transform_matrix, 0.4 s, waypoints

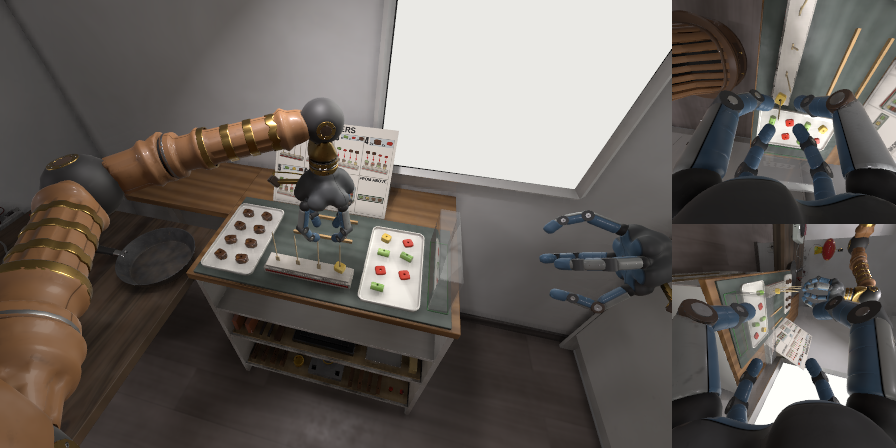R 561 -393 260, 12 94 -33, 73 14 67, 112, tips 0 -66 179, 66 0 179, 0 66 178, -66 0 178. L 643 97 213, 0 0 -100, 64 77 0, 47, tips 0 33 179, 33 0 179, 0 -33 179, -33 0 179. Base. Head 7 45. Camera 117 6 759, 70 9 -71, 12 -99 0
right matrix: -0.673 0.730 0.119 0.561 0.318 0.139 0.938 -0.393 0.668 0.669 -0.326 0.260; gripper: 0.112; thumb: 0.000 -0.066 0.179; index: 0.066 0.000 0.179; middle: 0.000 0.066 0.178; ring: -0.066 0.000 0.178
left matrix: -0.767 0.641 0.001 0.643 0.641 0.767 0.001 0.097 0.000 0.001 -1.000 0.213; gripper: 0.047; thumb: 0.000 0.033 0.179; index: 0.033 0.000 0.179; middle: 0.000 -0.033 0.179; ring: -0.033 0.000 0.179
base: 0.000 0.000 0.000
head: 0.121 0.779

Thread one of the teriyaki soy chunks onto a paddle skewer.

right matrix: -0.672 0.731 0.119 0.561 0.319 0.140 0.937 -0.392 0.668 0.668 -0.327 0.261; thumb: 0.000 -0.065 0.179; index: 0.066 0.000 0.178
left matrix: -0.593 0.805 0.001 0.657 0.805 0.593 0.004 0.247 0.002 0.003 -1.000 0.213; index: 0.033 0.000 0.178; ring: -0.033 0.000 0.178
